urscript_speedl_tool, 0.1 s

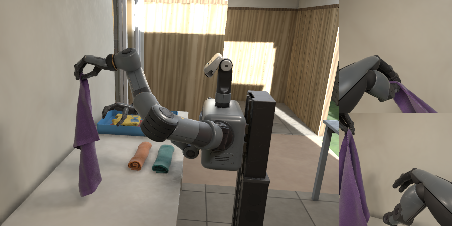R -279 489 1421, -45 52 -73, -82 -57 9, 65, tips 17 6 124, 27 87 125, 6 88 124, -16 88 121. L -348 232 1188, -63 77 8, 76 64 -10, 0, tips 17 -46 120, 25 -58 124, 6 -59 125, -13 -52 121. Base. Camera 1605, 1 30 95, 100 -3 0

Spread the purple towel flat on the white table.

speedl(in_tool([0.007, 0.007, 0.000, -0.11, 0.17, 0.54]), a=5) # right
rq_move(79) # right
set_thumb([-0.004, -0.011, 0.000]) # right
set_index([0.001, 0.015, 0.000]) # right
set_middle([0.000, 0.015, -0.001]) # right
set_ring([-0.001, 0.015, 0.000]) # right
speedl(in_tool([0.014, -0.024, 0.014, -0.01, -0.43, -0.49]), a=5) # left
rq_move(255) # left
set_thumb([0.000, 0.000, 0.000]) # left
set_index([0.000, 0.000, 0.000]) # left
set_middle([0.000, 0.000, 0.000]) # left
set_ring([0.000, 0.000, 0.000]) # left
set_base([0.000, 0.000, 0.00])
